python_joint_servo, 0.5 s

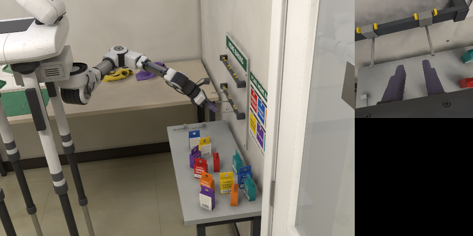R joints -65 95 99 113 -52 -54 116, 846 70 240, 69 0 -72, 0 -100 0, 30. Torso joints 677. Base. Camera 506 -1520 1093, 9 87 -48, 99 -14 -7
arm.servo_j([-1.126, 1.661, 1.729, 1.966, -0.910, -0.937, 2.025])
arm.gripper.move(0.030)
torso.move(0.677)
base.move(0.000, 0.000, 0.000)

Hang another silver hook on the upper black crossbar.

arm.servo_j([-1.374, 1.568, 1.864, 2.034, -0.750, -0.789, 2.077])
